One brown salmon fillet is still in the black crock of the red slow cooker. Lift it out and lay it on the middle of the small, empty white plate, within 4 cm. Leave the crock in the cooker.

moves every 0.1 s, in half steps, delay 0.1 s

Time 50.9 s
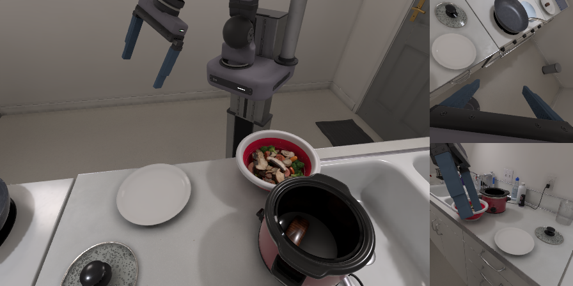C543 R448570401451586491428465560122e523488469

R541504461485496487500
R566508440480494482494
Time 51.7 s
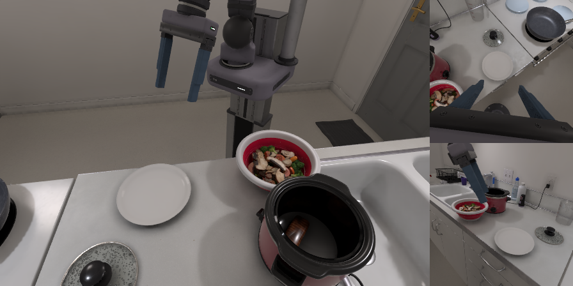C543 R479572371477590463419504559099e520488467

R588502421486496482500
R586502422487496484494
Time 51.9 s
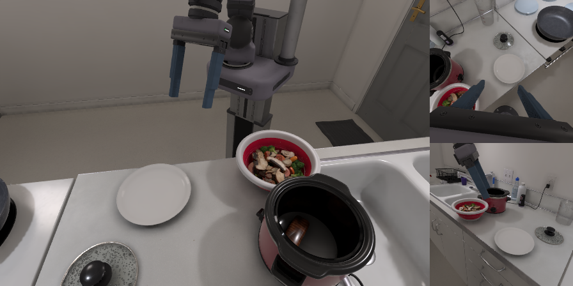C543 R486572365481590459419510558094e520488465

R586502420489496484500
R586500420491498484494
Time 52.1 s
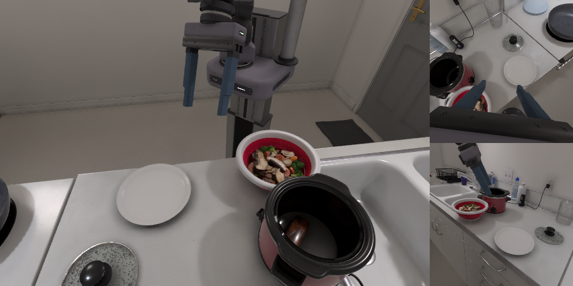C543 R495573356487588455419516557088e519488461

R586502422491498485500
R586504422493498487494
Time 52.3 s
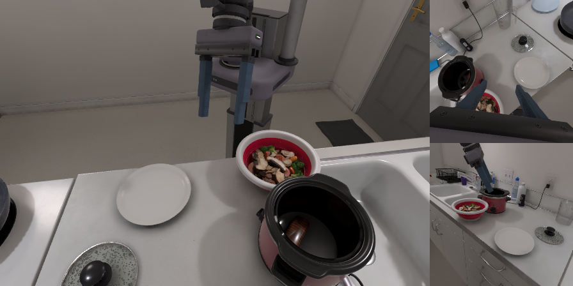C543 R507573345493587452420524555082e518488452

R585504424496498489500
R585506424496498491495
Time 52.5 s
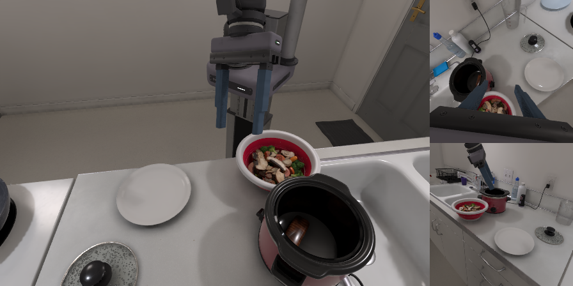C543 R516573337497587451421528555076e519490445

R583508424498500492500
R581510427501500494494
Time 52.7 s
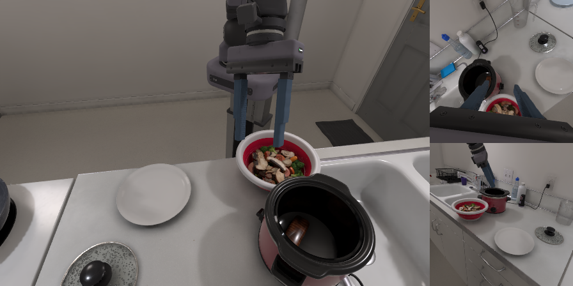C543 R522574331498587450421530554071e519491442

R579516427505500497500
R578522429508502500494
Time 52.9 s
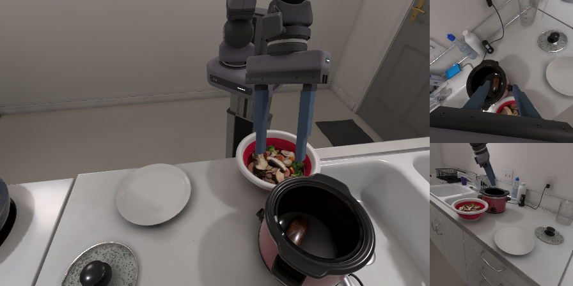C543 R531575323500588452422530555065e522494433

R569528435511502504500
R557532446516502509495
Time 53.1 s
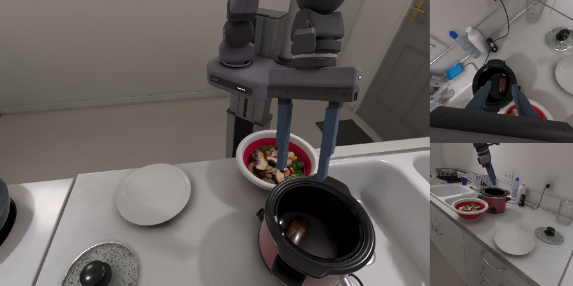C543 R541579313498590457422526558059e528503418

R539532462516504511500
R524530477515504513500
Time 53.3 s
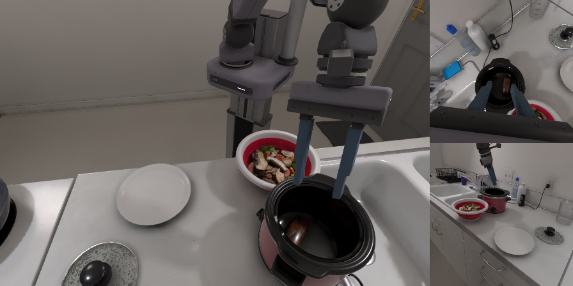C543 R545583309493593464422518560054e532511409

R512524489513504512500
R505516495510502508500
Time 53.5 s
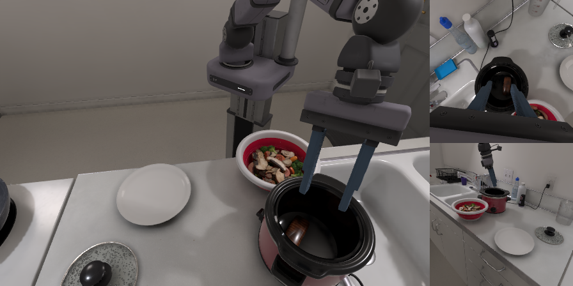C543 R547585308489594468422512562054e534515406

R502508498
hold
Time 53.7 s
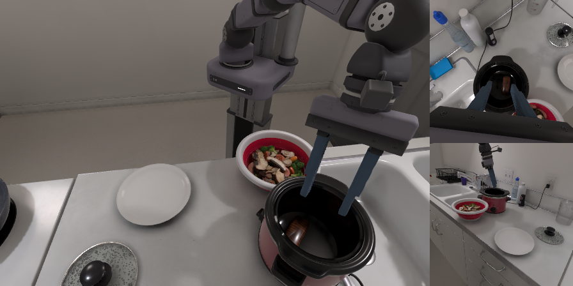C543 R547587308487595471422508563054e536521402

hold
hold
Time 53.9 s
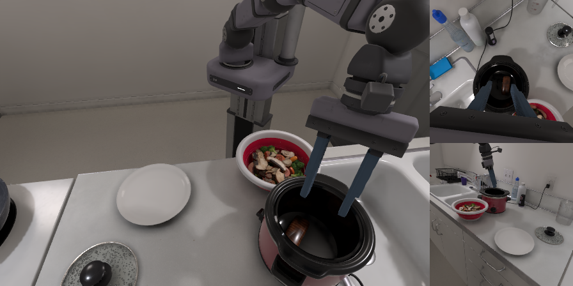C543 R547587308487595471422508563054e536522402

R498502498
R496514501502500502500
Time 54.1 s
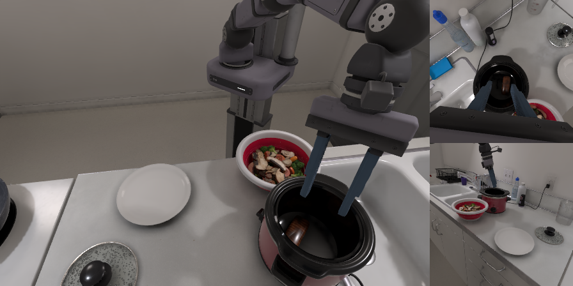C543 R547587308487595471422509562054e536521402

R492528502505500505500
R490552502507498507500
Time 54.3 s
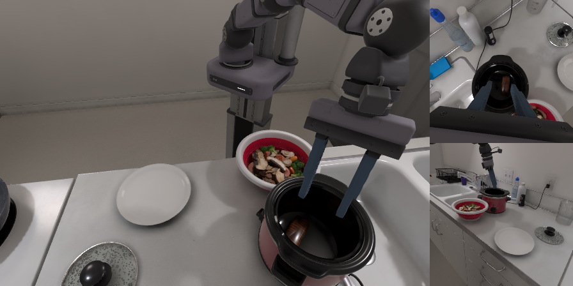C543 R546590308485595472422506563054e536523401

R486572501509498506500
R484586499509498506500
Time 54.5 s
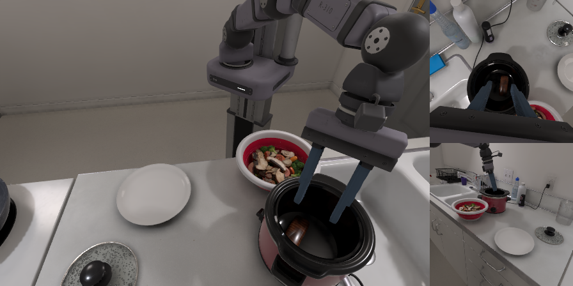C543 R545595308484595475422503562054e536525400

R485588497507498505500
R489582498505500503500
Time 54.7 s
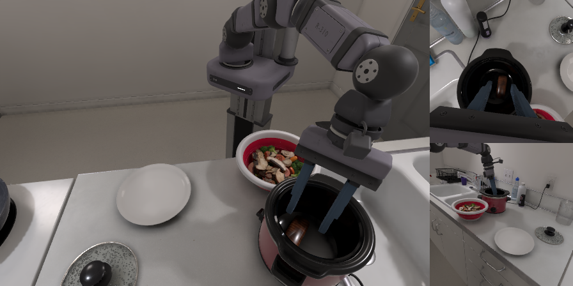C543 R543605308482596478421499562054e536529398

R493570497502500502500
R496558499502500502500
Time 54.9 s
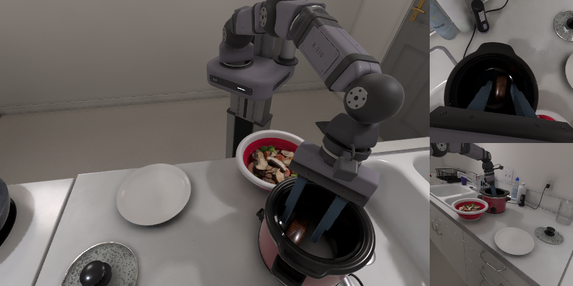C543 R542613308481596480421497562054e536533396

R498546498500500502497
R500532498500500500500
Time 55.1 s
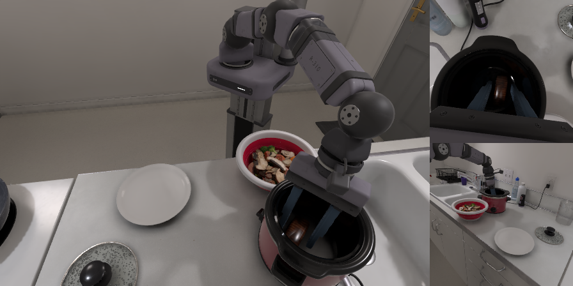C543 R542619308480596481421496562053e537536394

R502518500500500500497
R500508500
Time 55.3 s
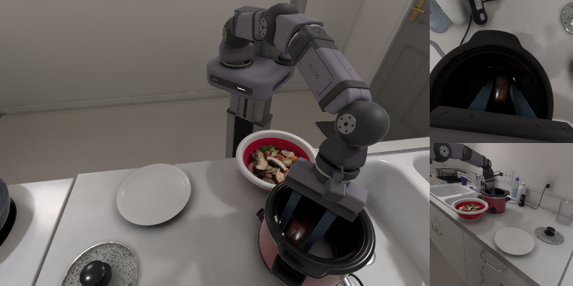C543 R542622308480596481421496562048e537538394

R500502500500500500497
hold
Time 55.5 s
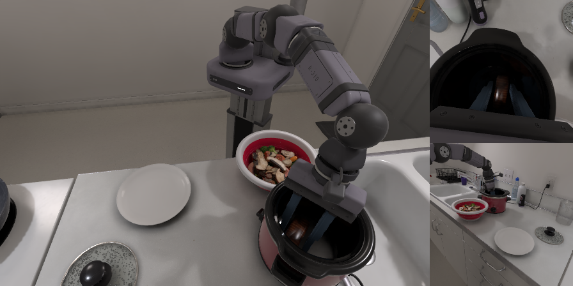C543 R542623308480596481421496562045e537539394

R500500500500500500497
hold
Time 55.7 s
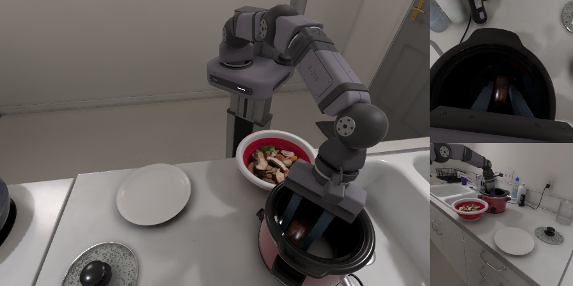C543 R542623308480596481421496562042e537539394

R500500500500500500497
hold
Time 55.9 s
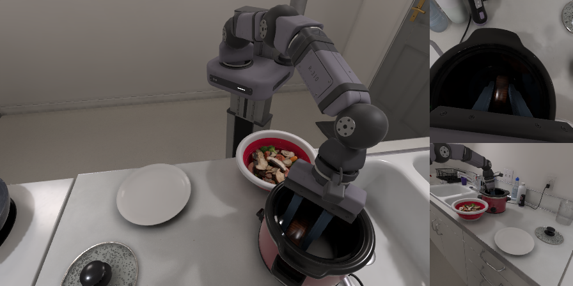C543 R542623308480596481421496562039e537539394

R500500500500500500497
hold
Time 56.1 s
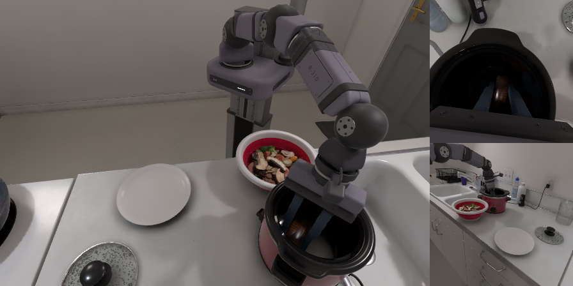C543 R542623308480596481421496562036e537539394

R500500500500500500497
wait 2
R502488500
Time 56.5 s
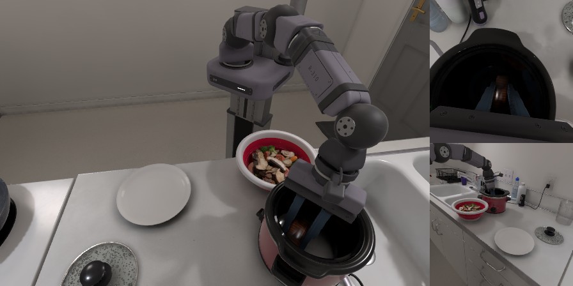C543 R542623308480596481421496562034e537539394

R502472500498500500500
R504452497496500499500
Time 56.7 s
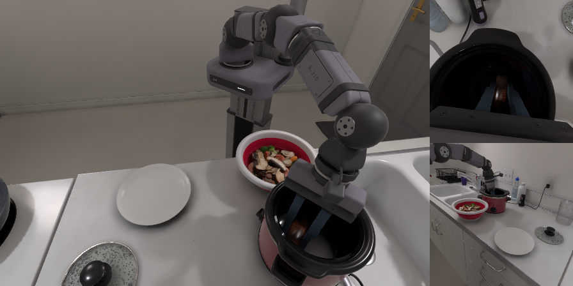C543 R542622308480596481421496562034e537539394

R504436497496500499500
R504418497496498499500
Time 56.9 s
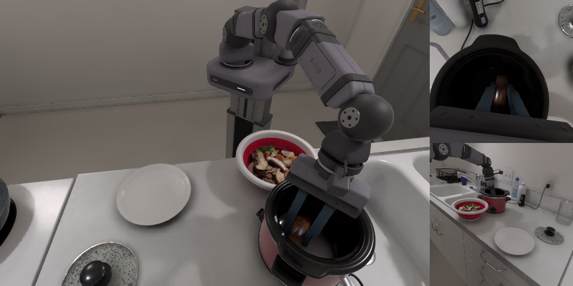C543 R542616307481596479421498562034e537534395

R505404497494498499500
R504398499489500498500
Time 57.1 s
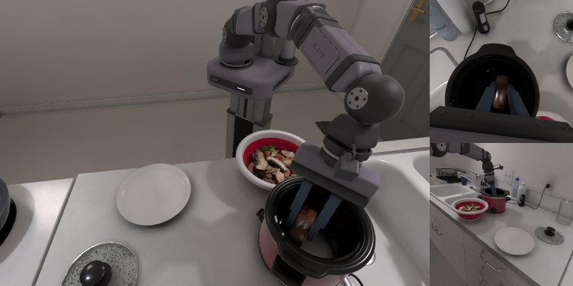C543 R543606307481595477421499561034e536530397

R496398501489500498500
R473414509495502497500
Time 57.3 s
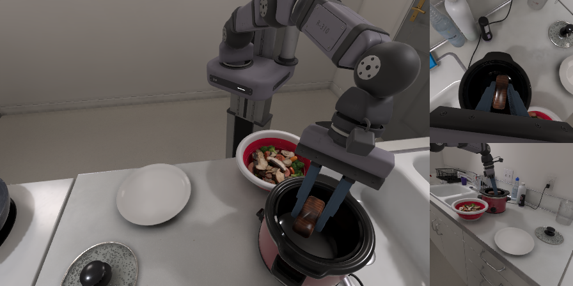C543 R543598307482595474421502561034e536527399

R451438518501504494500
R443466522496504493500
